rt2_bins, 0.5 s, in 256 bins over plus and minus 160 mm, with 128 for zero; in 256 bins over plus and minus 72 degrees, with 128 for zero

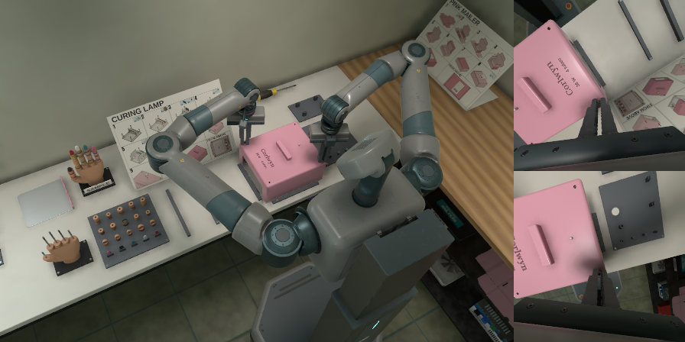R 379 -130 128, -1 0 -100, -40 -92 0, 7. L 573 85 127, 1 0 -100, 42 91 0, 8. Base. Camera -354 589 1464, 49 -30 -82, -47 -88 4

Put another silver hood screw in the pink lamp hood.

0 127 128 128 128 128 87 210 128 128 128 128 127 85 210 128 128 128
